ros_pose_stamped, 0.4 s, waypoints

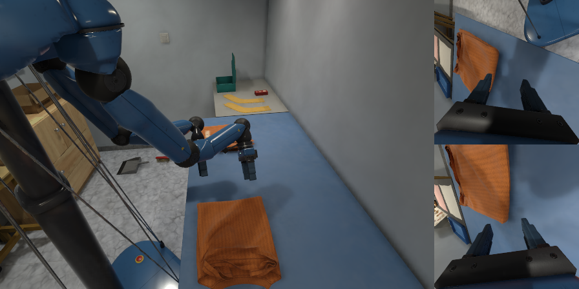R 500 -330 875, -37 -48 -80, 43 68 -60, 62. L 390 -156 878, -37 -48 -80, 43 67 -60, 62. Base. Camera -125 -753 1528, 61 59 -54, 67 -74 -6
right_pose: {position: {x: 0.5003, y: -0.3299, z: 0.8745}, orientation: {x: -0.272, y: -0.908, z: 0.297, w: 0.116}}
right_gripper: {position: 0.0618}
left_pose: {position: {x: 0.3897, y: -0.1562, z: 0.8777}, orientation: {x: -0.274, y: -0.908, z: 0.296, w: 0.113}}
left_gripper: {position: 0.0616}
base: {forward: 0.0000, left: 0.0000, turn_left: 0.000}

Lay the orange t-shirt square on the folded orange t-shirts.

right_pose: {position: {x: 0.5022, y: -0.3407, z: 0.8643}, orientation: {x: -0.362, y: -0.866, z: 0.319, w: 0.132}}
left_pose: {position: {x: 0.3505, y: -0.1979, z: 0.8643}, orientation: {x: -0.362, y: -0.866, z: 0.318, w: 0.134}}
